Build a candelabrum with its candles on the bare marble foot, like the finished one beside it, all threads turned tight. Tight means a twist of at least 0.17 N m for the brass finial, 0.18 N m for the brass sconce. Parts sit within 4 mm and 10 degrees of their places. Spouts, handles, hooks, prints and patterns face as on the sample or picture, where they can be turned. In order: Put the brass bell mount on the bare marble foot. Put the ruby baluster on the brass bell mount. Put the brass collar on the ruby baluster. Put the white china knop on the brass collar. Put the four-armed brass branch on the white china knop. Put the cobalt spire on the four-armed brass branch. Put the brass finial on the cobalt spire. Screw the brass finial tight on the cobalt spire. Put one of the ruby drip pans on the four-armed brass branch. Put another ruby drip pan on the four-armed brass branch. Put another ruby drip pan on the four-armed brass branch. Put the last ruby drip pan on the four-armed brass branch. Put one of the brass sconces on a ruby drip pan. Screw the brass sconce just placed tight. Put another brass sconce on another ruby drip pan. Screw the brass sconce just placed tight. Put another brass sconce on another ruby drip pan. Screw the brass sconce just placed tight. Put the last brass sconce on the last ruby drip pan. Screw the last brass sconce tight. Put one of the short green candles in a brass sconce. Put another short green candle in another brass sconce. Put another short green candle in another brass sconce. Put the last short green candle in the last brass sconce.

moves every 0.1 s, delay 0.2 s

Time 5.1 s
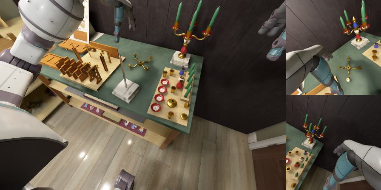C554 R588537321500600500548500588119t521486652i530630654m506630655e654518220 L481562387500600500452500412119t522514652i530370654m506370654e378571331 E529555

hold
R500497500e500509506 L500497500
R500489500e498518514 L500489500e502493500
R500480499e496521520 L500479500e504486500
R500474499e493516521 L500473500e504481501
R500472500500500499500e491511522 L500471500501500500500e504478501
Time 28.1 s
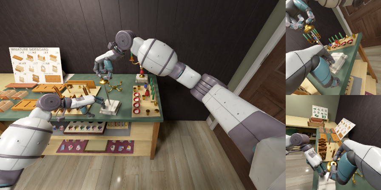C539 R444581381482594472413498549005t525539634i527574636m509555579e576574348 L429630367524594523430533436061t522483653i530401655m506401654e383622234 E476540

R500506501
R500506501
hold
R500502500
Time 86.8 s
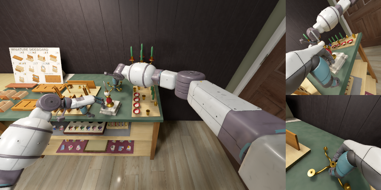C539 R439636441472596499486497599012t521535654i523580655m509554593e554569351 L429630367524594523430533436061t522483653i530401655m506401655e383622234 E476540

Rm500500496 Lm500503500
Rm500500496
Rm500500496
Rm500500496
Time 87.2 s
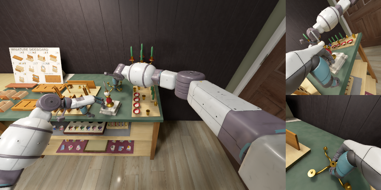C539 R439637441472596499486497599008t521538653i523579654m509554588e554569351 L429630367524594523430533437061t522483653i530401655m506401654e383622234 E476540

hold
Rm500500496
Lm500503500
Rm500500496
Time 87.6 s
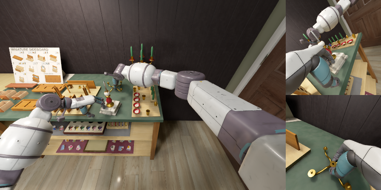C539 R439637441472596499486497599008t521538653i523579654m509554584e554569351 L429630367524594523430533437061t522483653i530401655m506401654e383622234 E476540

hold
Rm500501498
hold
R500499500
hold
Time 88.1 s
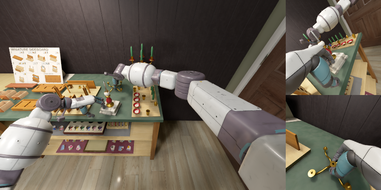C539 R439637441472596499486497599008t521538653i523579654m509555579e554569351 L429630367524594523430533436061t522483653i530401655m506401654e383622234 E476540

hold
R500490500
R500479499
R500464496
R501455490e513478505 Lm500502501
R502451479500499500500e521477504
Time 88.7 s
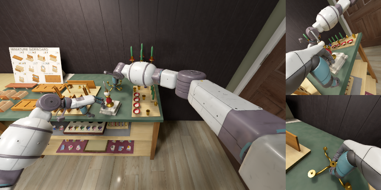C539 R439633441472596499486497599009t521538653i523579654m509555579e555568351 L429630367524594523430533437061t522483653i530401655m506402654e383622234 E476540

R504453470500498500500e525478503
R504455465500495500500e526479502
R503454465499491500500e525479501
R503453466499488499500e523480500
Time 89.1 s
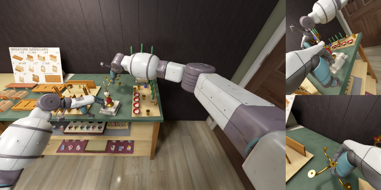C539 R440617435472596499485496599009t521538653i523579654m509555579e562560352 L429630367524594523430533437061t522483653i530401655m506401655e383622234 E476540

R503451468499486499500e520478500
R503450469499484500500e520480499
R503451469499484500500e517480499
R503452468499484500500t504521494m500501500e517480498 Lm501502500
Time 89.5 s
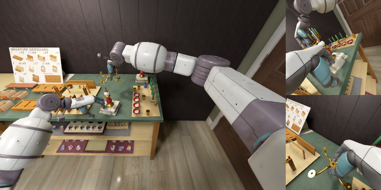C539 R441597419473596496471496596009t521538653i523579654m509555579e572552353 L429630367524594523430533436061t522483653i530402655m506402655e383622234 E476540

R503453466499485500500e515481498
R503461460499487500500e516485497
R504471454499489500500e515489497 Lm500502500
R504486451e517495496
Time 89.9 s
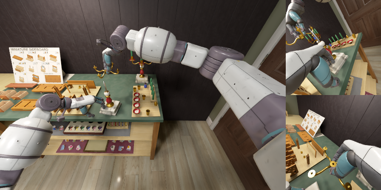C539 R443577406474596490451496587009t521538653i523579654m509556579e579544352 L429630367524594523430533436061t522483653i530401655m506402655e383622234 E476540

R505500454e516500496
R503512465498499500500e512504497
R502515479
R500511491
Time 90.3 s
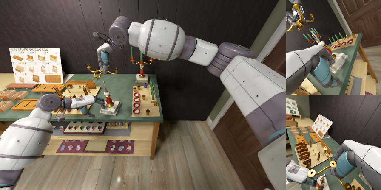C539 R445571387475596488443496582009t521538653i523579654m509556579e585542351 L429630367524594523430533436061t522483653i530401655m506401654e383622234 E476540

hold
L500504500
hold
hold
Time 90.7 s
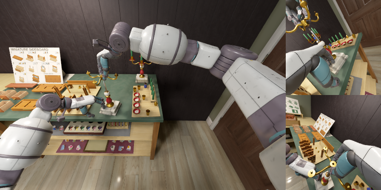C539 R445575381475596487443497582009t521538653i523579654m509556579e587543350 L429630367524594523430533436061t522483653i530401655m506402654e383622234 E476540

R500501500
R500503500499501500500 Lm499501500
R500505500
R499506500499502500500
R499505500
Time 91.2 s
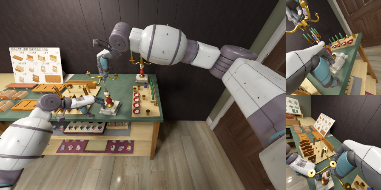C539 R445575381475596486443497582009t521538653i523579654m509556579e587543350 L429630367524594523430533436061t522483653i530402655m506401654e383622234 E476540

R499505500
R500504500 Lm500502501
R500504500
R500503501
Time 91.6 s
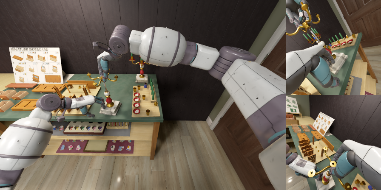C539 R445578381475596486445498583009t521538653i523579654m509556579e587544350 L429630367524594523430533436061t522483653i530401655m505401654e383622234 E476540

R500504501
R500505500
R500505500 Lm501501501
R500504500
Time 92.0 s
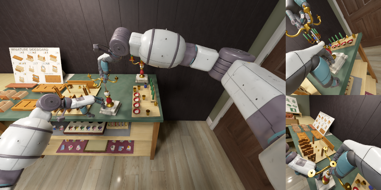C539 R445580381475596486445498583009t521538653i523579654m509556579e587546350 L429630367524594523430533436061t522483653i530401655m505401654e383622234 E476540

R500504501
R500505500
R500505500 Lm500502500
R500504500
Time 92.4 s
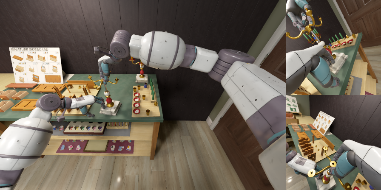C539 R445582381475596486445498583009t521538653i523579654m509556579e587547350 L429630367524594523430533436061t522483653i530401655m506401655e383622234 E476540

hold
hold
hold
R500505501
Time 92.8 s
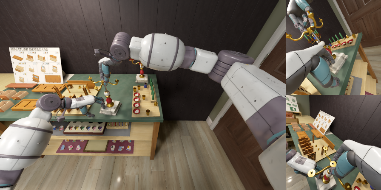C539 R445584381475596486445498583009t521538653i523579654m509556579e587548350 L429630367524594523430533436061t522483653i530401655m506401655e383622234 E476540

R500512501
R500520500e502506499
R500522500e502507499
R500522500e501509499
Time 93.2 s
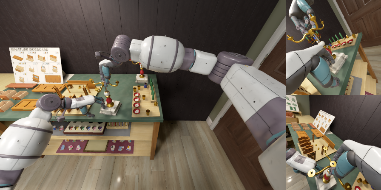C539 R445587381475596486445498583009t521538653i523579654m509556579e587549350 L429630367524594523430533436061t522483653i530401655m506401655e383622234 E476540

R500520501e501510499
R500514501e501506499
R500509500e502504499
R500503500e500501500
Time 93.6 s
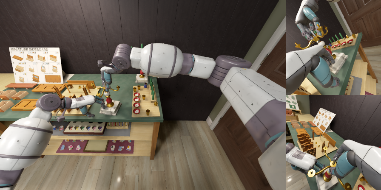C539 R445596381475596486445498583009t521538653i523579654m509556579e588552349 L429630367524594523430533436061t522483653i530401655m506401654e383622234 E476540

hold
hold
Lm500502500
Rt505521494
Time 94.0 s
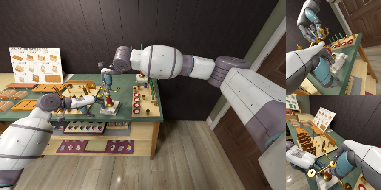C539 R445597381475596486445498583009t521538653i523579654m509556579e588553349 L429630367524594523430533436061t522483653i530401655m506401654e383622234 E476540

hold
R500501500t503516496i502486496
Rt500505499i501495499
Rt499500500i500501500
Rt499499500
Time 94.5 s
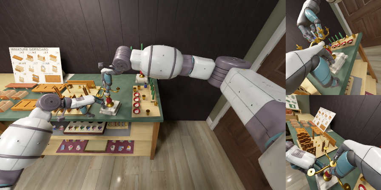C539 R445597381475596486445498583009t522538653i523579654m509556579e588553349 L429630367524594523430533436061t522483653i530401655m506401654e383622234 E476540

hold
R499501501t500499500i500500499
Rt500497500i500502500 Lm500503501
Rt500493500i499506500m500499504
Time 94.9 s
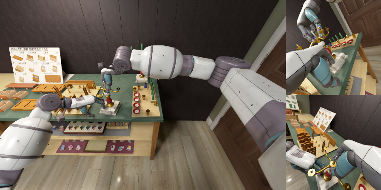C539 R445597381475596486445498583012t521536653i523581655m509556579e588553349 L429630367524594523430533436061t522483653i530401655m506401654e383622234 E476540

Rm500500507
Rt500497499i499503500m500500507
Rm500500508
Rt500501500
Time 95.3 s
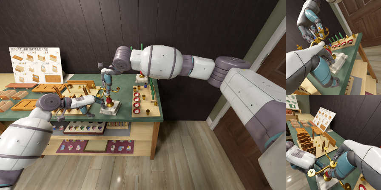C539 R445597381475596486445498583021t521529653i522586654m509555584e588553349 L429630367524594523430533436061t522483653i530401655m506401655e383622234 E476540

R500500500m500499505 Lm500502500
R500494500m499500502
R500488501m499500502
R500489501 Lm500502500
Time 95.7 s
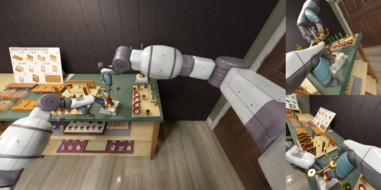C539 R445597381475596486445498583020t521530653i522586654m509554591e588553349 L429630367524594523430533436061t522483653i530401655m506401655e383622234 E476540

R500495501m500500501
hold
hold
hold
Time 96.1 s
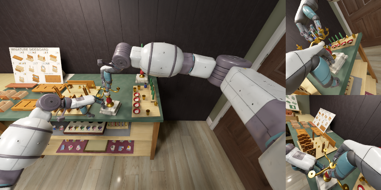C539 R445593381475596486445498583020t521530653i522586654m508554592e588552349 L429630367524594523430533436061t522483653i530401655m506401655e383622234 E476540

R507492508t500503500i500498500
R516483517500501500500t500504500i500496500
R526477527500504499500e516486496 Lm500503500
R532480532500507498500i500499500e516485496
R534488535500512497500t501508498i501493498m500500498e514488496
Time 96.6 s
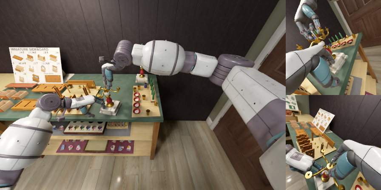C539 R448590384475596486445498583017t521532653i523585655m508554592e590550349 L429630367524594523430533437061t522483653i530402655m506401654e383622234 E476540

R533498533500516495500t500501500i500498500m500500501e510493497
R529506530500518495500t500504499i500495499m500500499e506495498
R526511528500519494500t500508498i501492498m500500497
R524514526501519494500t500498501i500502501m500500501
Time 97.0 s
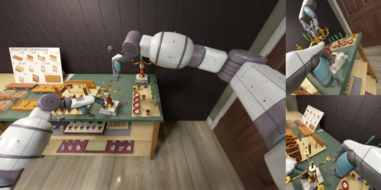C539 R461585397477597489458500591008t522538652i523580654m508554591e596546347 L429630367524594523430533436061t522483653i530401655m506401654e383622234 E476540

R523514524501519494500
R523515524501519494500t499493502i499506502
R523514525501519494500e492498503
R523515525501519494500e492498503
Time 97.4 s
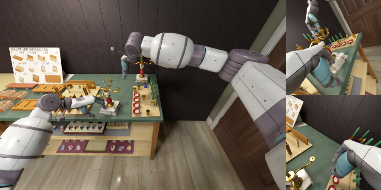C539 R472590408482598495483502599009t522538653i523580655m508554592e596546347 L429630367524594523430533436061t522483653i530401655m506401654e383622234 E476540

R523514525501519494500e491499503 Lm501502500
R523515525500519494500e490501503
R523515525500519494500e487501504
R524516526501519494500e486502504
